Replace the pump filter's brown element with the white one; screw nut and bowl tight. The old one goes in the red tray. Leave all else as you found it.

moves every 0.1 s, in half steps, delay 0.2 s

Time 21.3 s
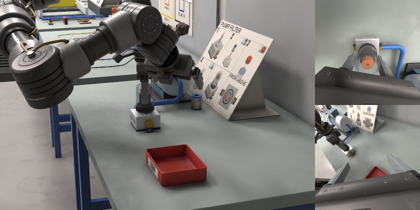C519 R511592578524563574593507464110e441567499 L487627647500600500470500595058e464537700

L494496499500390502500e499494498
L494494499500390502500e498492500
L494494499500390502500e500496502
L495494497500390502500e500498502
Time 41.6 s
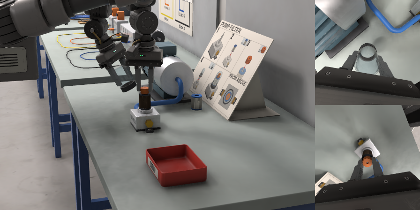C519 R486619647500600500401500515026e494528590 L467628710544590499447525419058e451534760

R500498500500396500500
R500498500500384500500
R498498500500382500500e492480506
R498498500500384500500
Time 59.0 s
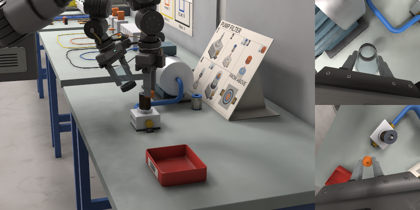C519 R492619621499600501545500589026e489518568 L467628709544590499447525419058e451534760

R499614498500562500500
R500592500500544498500
R500560500500524498500
R500528502
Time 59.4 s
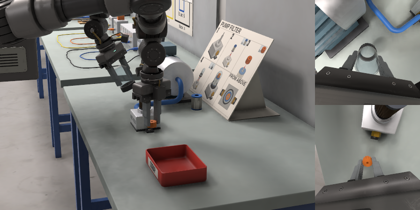C519 R492641617499600500582501558026e494538567 L467628710544590499447525419058e451534760

R500508502
R498502501500500500500
hold
hold
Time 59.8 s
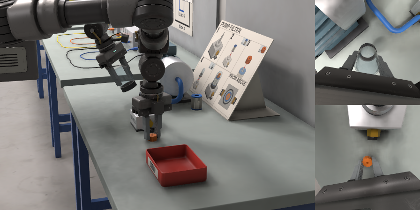C519 R492647617500600500585500552026e495541568 L466628710544590499447525419058e451534760

R500500500500500500516
hold
hold
hold
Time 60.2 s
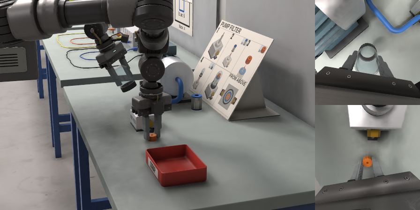C519 R492647617500600500586500552032e495541568 L467628710544590499447525419058e451534760

R500496500
R500476500502502500500
R500448500504508499507
R500414502513524497500
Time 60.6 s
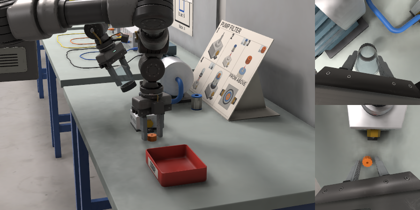C519 R492647617500600500586500552042e495540567 L467628710544590499447525419058e451534760

R499390506523540497506e466434428
R499382514529550499500e459436421
R495392521531552501500e460452427
R492420533530546503500e471476450
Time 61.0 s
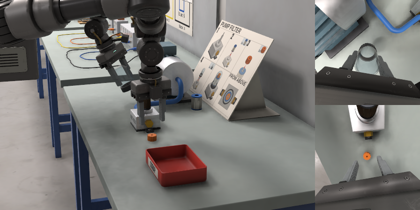C519 R493628618503599511594494533055e489528555 L467628710544590499447525419058e451534760

R488452544528538504500e484490472
R480478561527536506500
R474492576529538507503
R474506576527534506500
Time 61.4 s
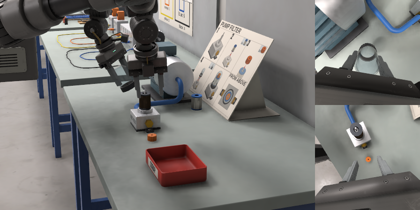C519 R490614625507595530600492501055e485525548 L466628710544590499447525419058e451534760

R480518569523526507500
R491534555515516506500
R500550545508508502497
R504558536504504501500e522546538
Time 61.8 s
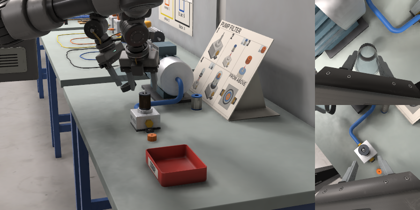C519 R486616640510589544598499479058e490532554 L466628710544590499447525419058e451534760

R505558530502500500494e518544537
R505542522
R503526513
hold
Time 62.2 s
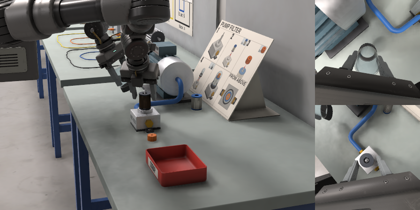C519 R487628648510588545597501477052e493541561 L467628710544590499447525419058e451534760

hold
R500500500
R500500500
hold
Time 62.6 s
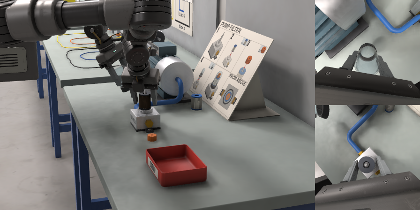C519 R487629649511588546597500477052e494542562 L467628710544590499447525419058e451534760

R500500500500500500479
hold
hold
hold
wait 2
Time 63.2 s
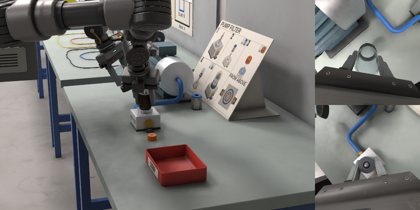C519 R487629649511588546597500477037e494542562 L467628710544590499447525419058e451534760

R500490500500500500493
R500472500500500500504
R500446500
R500424500
R500418498500502500500
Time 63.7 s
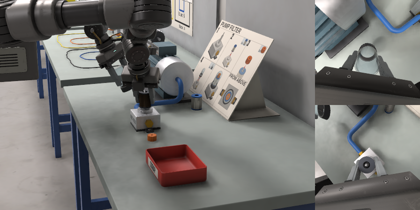C519 R487626649510588546597501477037e493538561 L467628710544590499447525419058e451534760

R501424494498504500500e481434492
R503442488498506501500e482446490
R502462482498508501500
R507482469497516503500
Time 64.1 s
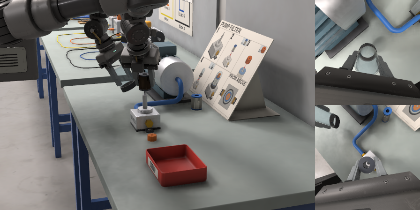C519 R487610648512588545597500475037e489526559 L467628710544590499447525419058e451534760

R514498448495526505500
R521510419492540506500
R528520391490554508500e474496443
R531524376488562507500e472498436
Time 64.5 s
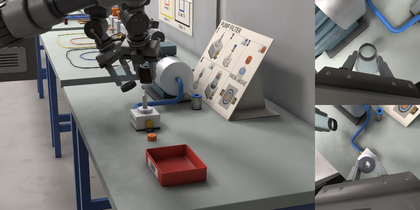C519 R489607640515590541592502462037e486523553 L467628710544590499447525419058e451534760

R532526372491564504500e469504439
R533526370491566502500e468510435
R532526372494566501500e466514436
R533526370495566497500e465518438
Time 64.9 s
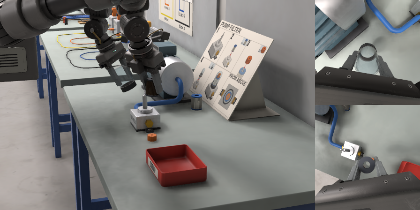C519 R496612615526593526567502426037e480524538 L467628710544590499447525419058e451534760

R533526370495566495500e463522438
R533524370498566491500e460526441
R533526370498568489500e460530441
R531528376499564487500e463534448
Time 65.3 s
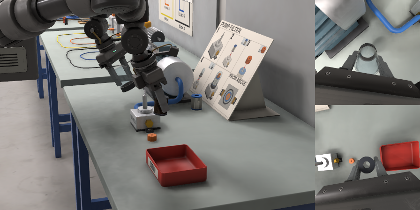C519 R503617589535593509527499404037e472529525 L467628710544590499447525419058e451534760

R529534386501558486500e464540452
R523534413501542488500
R512526449500524492500
R505526479499510496500e496528491
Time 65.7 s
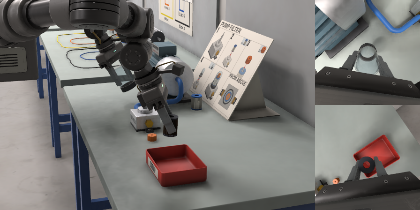C519 R509624563544589492482500402037e464537515 L467628710544590499447525419058e451534760

R501532496e504528499
R500530500e506524501
R500516500500500500500e504514501
R500504500e502508500
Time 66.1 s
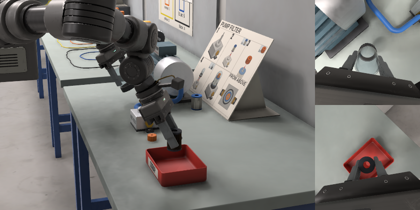C519 R510630560545589489477500403037e465542514 L467628710544590499447525419058e451534760

hold
hold
hold
hold
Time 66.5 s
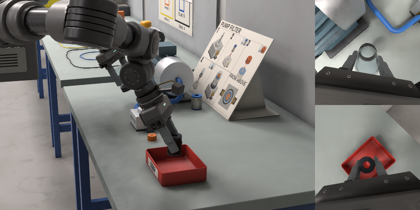C519 R510631560545589489477500403037e465543514 L467628710544590499447525419058e451534760

R500518500
R500536500e504532499
R500554500
R500558500
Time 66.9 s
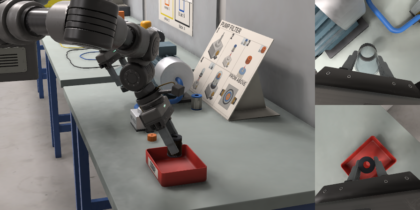C519 R510634560545589489478500403037e465545514 L466628710544590499447525419058e451534760

R498544500
R498524500
R498510500
hold
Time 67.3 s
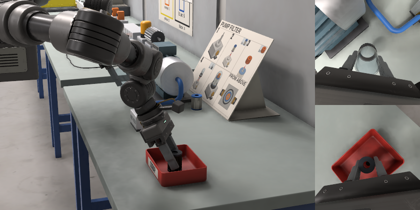C519 R510644560545588490477500403037e466551515 L467628710544590499447525419058e451534760

hold
hold
R500502500500500500515
hold
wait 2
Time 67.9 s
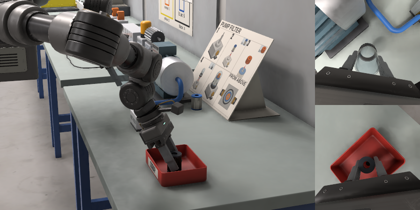C519 R510644560546588490477500403037e466551514 L466628710544590499447525419058e451534760

hold
hold
R498484500
R500460500
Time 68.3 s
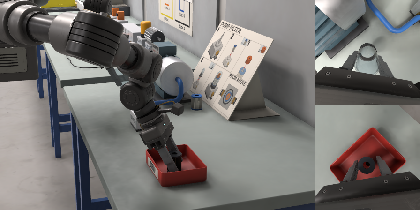C519 R510644560546588490477500403052e466551515 L467628710544590499447525419058e451534760

R501434502
R501416504500498502500
R500420510500496502500e497454503
R502444517499494504500
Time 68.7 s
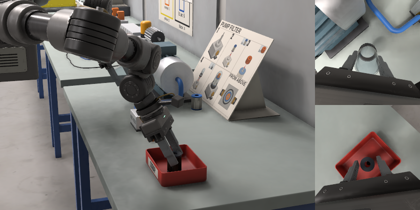C519 R510633560546588490478500402052e464546513 L467628710544590499447525419058e451534760

R507470532497486505500
R512488554498476510500
R518498580497464512500
R520504607496450516500
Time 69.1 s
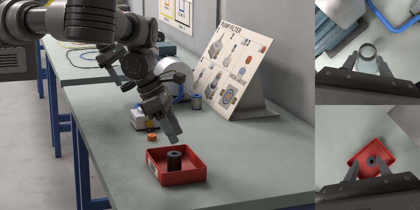C519 R511625565544590492485499401052e467540517 L466628710544590499447525419058e451534760

R522506626498442516503e562486576
R523508631499440514500e559490580
R525508631501438513500e553496578
R523508631504438511500e549506579
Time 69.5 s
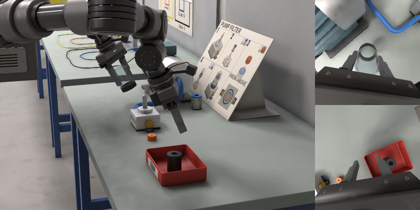C519 R515626587534594504521497402055e479538532 L467628710544590499447525419058e451534760

R523508631506438508500e543506578
R523508629507438506500
R525508629509438504503
R525506631510438502500
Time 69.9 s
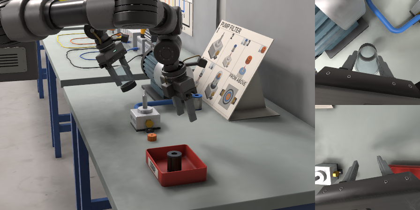C519 R519628614523596519560501420055e489539549 L467628710544590499447525419058e451534760

R523506629513438499504
R523506629515440497500
R523506629517440496500e520518599
R525504629518440494500
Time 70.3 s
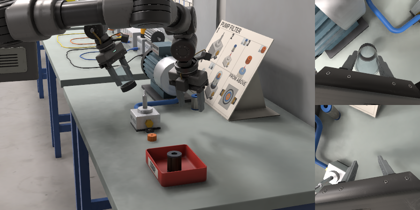C519 R525629644508594534591507459059e495543567 L467628710544590499447525419058e451534760

R525504629518440492500
R525506629521442490500
R522506614521450490503
R518502589519462490500
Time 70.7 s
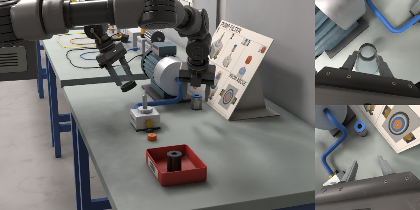C519 R528630668496589545600507496059e497547591 L467628710544590499447525419058e451534760

R511502556512474493500
R505500524
hold
hold
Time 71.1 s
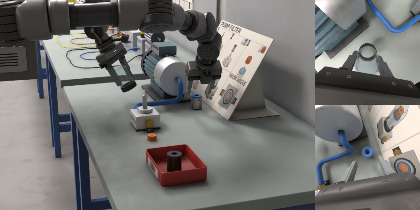C519 R531631684488585552598501522062e495551604 L467628710544590499447525419058e451534760

hold
hold
hold
R501512506
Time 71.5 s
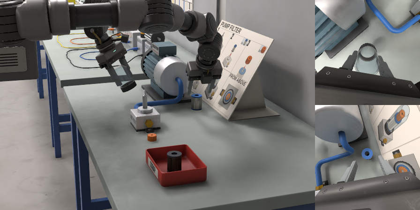C519 R531631684488584552598500522062e495551604 L467628710544590499447525419058e451534760

R499526514
R494542523
R495548530500500500493
R493548529
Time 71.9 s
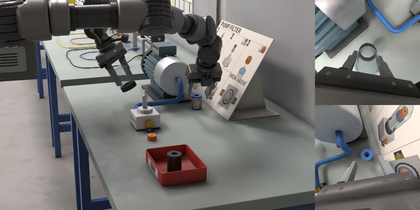C519 R531636687488584552598500522062e494554607 L467628710544590499447525419058e451534760

R494538525500500498490
R496524516
R498516508
hold
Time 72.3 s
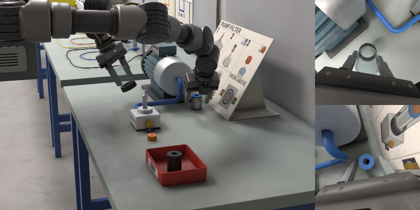C519 R530644692488585552598500522061e492561614 L467628710544590499447525419058e451534760

R500502502500500500479
hold
hold
hold
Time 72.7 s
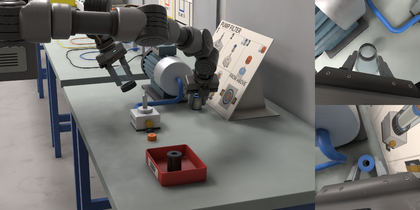C519 R530645692488584552598500522036e492562615 L467628710544590499447525419058e451534760

R500496498
R501474494500500500494
R503446488
R506414475
R506394458
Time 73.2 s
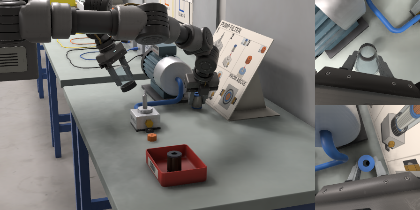C519 R530640691489584552598500522036e493558612 L467628710544590499447525419058e451534760

R502384447500502502500
R491392442500504502500
R469414439500510502500
R445436436500516502500
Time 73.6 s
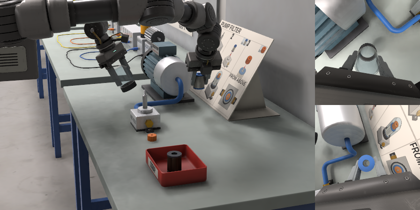C519 R531618682490585552598500520036e496542598 L467628710544590499447525419058e451534760

R419464432498522501500
R404484428498526501500
R395500430500528500500e484490393
R395504432500530500500
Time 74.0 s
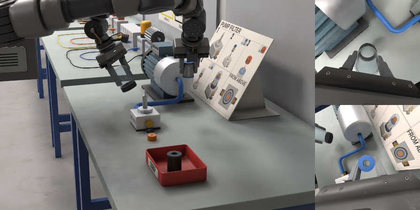C519 R514609666499585553600500502036e495535575 L467628710544590499447525419058e451534760

R393508432500530502500
R398506435501528502500
R414506445501522502500
R437504461502516500500
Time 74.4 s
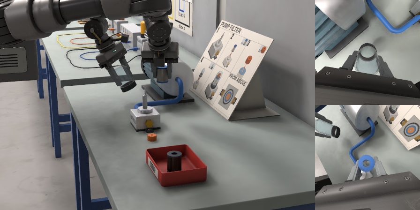C519 R495610654509585553599500484036e491534558 L467628710544590499447525419058e451534760

R466504480
hold
hold
hold
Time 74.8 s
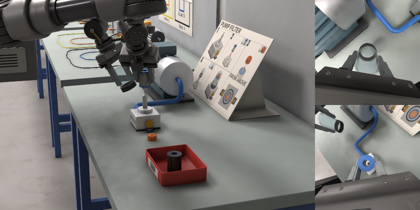C519 R487611649513584553597500477036e490534554 L466628710544590499447525419058e451534760

hold
R499506498500502500500
R499516498
R499524498
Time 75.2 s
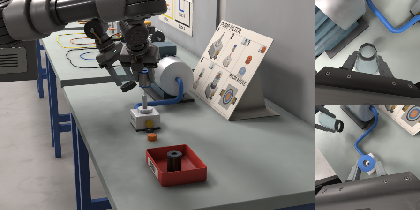C519 R487611649513584553597500477036e490534554 L467628710544590499447525419058e451534760

R500528500e505518505
R500532500e505516505
R500534500e505522503
R500540500
